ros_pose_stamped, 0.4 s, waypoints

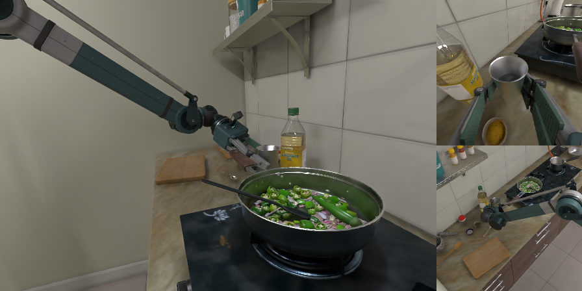R 1146 350 109, 61 -62 -50, -74 -67 -7, 63. Camera 971 -313 345, 3 97 -24, 100 -5 -8
pose: {position: {x: 1.1459, y: 0.3502, z: 0.1086}, orientation: {x: 0.783, y: -0.367, z: 0.469, w: 0.176}}
gripper: {position: 0.0634}

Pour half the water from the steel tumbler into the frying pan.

pose: {position: {x: 1.1450, y: 0.3500, z: 0.1376}, orientation: {x: 0.791, y: -0.366, z: 0.460, w: 0.171}}
gripper: {position: 0.0558}
